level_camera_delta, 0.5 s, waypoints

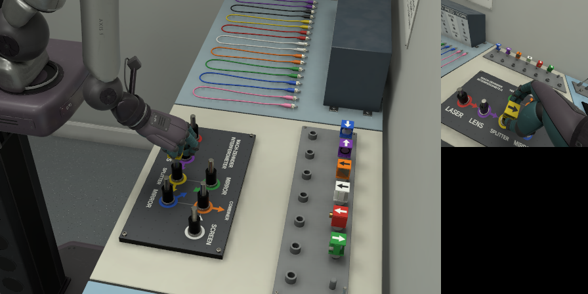R -95 805 967, 6 94 34, 98 0 -19, 36, tips 15 20 124, 23 72 125, 7 71 125, -10 42 57, -22 41 52. Base. Camera 915, 0 64 77, 100 0 0

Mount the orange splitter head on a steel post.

R500490500500500500518t500492500i500509500m500511500r500499507l500499506 B500500500
